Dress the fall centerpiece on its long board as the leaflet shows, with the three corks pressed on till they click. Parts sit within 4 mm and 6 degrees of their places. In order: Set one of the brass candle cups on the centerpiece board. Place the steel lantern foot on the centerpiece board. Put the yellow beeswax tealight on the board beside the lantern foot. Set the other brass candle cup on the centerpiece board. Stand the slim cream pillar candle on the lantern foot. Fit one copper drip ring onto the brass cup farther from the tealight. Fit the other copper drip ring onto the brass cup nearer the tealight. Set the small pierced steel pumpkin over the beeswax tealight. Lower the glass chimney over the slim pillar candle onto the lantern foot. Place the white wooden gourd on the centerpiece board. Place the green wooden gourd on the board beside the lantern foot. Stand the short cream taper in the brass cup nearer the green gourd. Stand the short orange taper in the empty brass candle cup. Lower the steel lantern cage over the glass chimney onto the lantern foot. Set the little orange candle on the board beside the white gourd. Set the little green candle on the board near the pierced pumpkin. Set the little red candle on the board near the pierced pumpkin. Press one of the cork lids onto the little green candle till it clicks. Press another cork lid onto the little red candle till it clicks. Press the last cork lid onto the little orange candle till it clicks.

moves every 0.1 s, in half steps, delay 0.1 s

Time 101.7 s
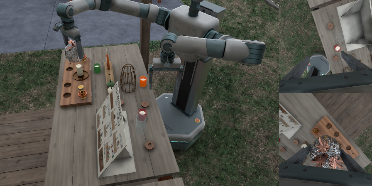C544 R404693528499600500425500566114e443634613 L538694457500600500400500499128e617615451

R491624504499502498500 L599556509e611592463
R492624506 L592566509e605600465
R493624505 L579578508e595604468
R495622503500500500500 L569588508e580606471
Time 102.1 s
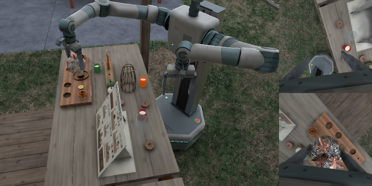C544 R402715528500600500426500567114e439645614 L555704457500600499400500499128e635622448

R496616505 L556596510e565604474
R497608507 L543598509
R497590507 L527590510
R499570506 L514576510
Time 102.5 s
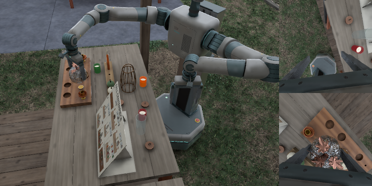C544 R402735528500600500425500567114e438655614 L566722457500600500400500499128e645632445

R499546506 L504556509
R499526506 L499538508
R499510506
L494504509
